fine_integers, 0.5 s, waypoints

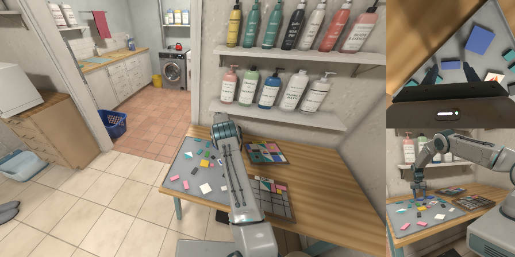R 738 27 29, 1 0 -100, -78 -63 -1, 62. Base. Camera 10 154 750, 78 4 -62, 5 -100 0
73812,2683,2934,-28313,13515,-63,6223,0,0,0

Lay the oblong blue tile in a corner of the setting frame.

73812,2683,2134,-28311,13518,-65,4623,65,0,8
